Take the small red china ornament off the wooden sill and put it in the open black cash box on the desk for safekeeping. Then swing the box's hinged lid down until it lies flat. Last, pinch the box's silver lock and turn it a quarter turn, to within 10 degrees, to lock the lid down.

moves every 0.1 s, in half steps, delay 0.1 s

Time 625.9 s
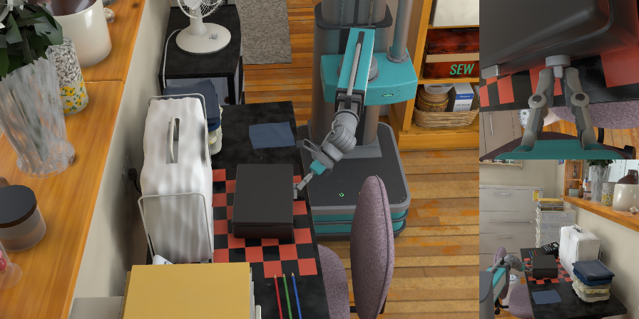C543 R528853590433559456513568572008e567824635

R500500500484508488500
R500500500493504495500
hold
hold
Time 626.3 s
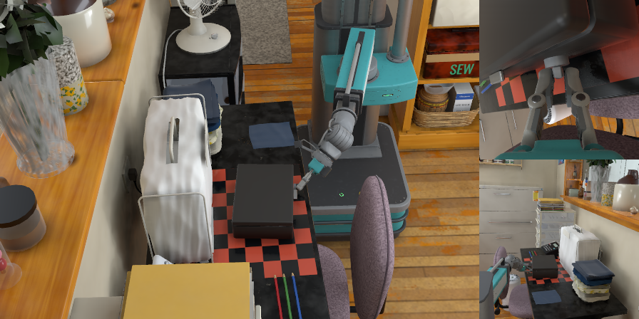C543 R528853590434560454519572566009e566824636

R500498502498502500510
R500498502498502500508
hold
R500500500
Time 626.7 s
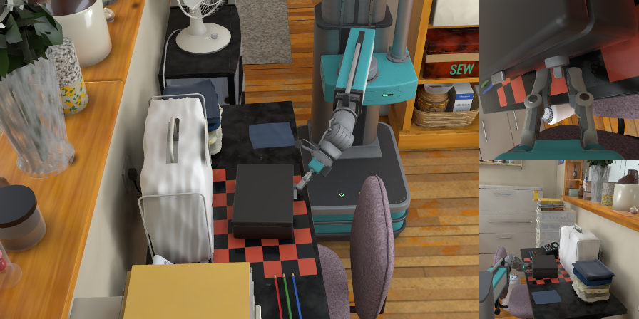C543 R528853591434559454520573566017e566824637

R506500499500500500507
R516500498502500500500
R524500499502498500515
R526500500502498500500
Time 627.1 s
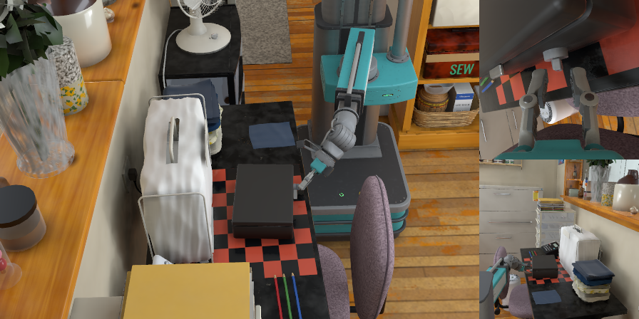C543 R530853590434560454519572566024e567824636

R520500499
hold
hold
hold
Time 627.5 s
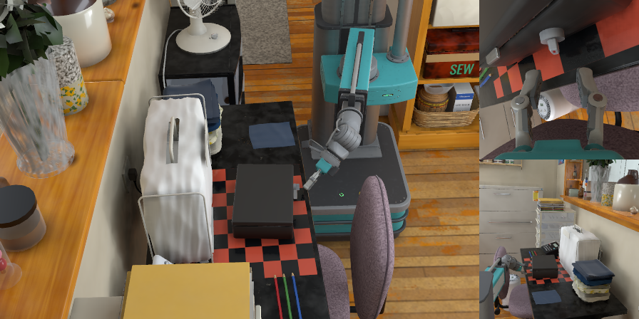C543 R533853590434560454519572567032e571824636

R500496500
R500486500e500486500
R500472500e500472500
R500456502e502462500
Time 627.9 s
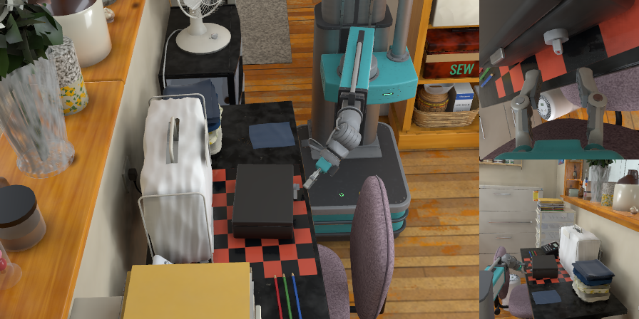C543 R533851590434560454519572567032e571823636

R500446502e504456503
R500444500e504454501
R500446498e502456500
R500448500e502456500
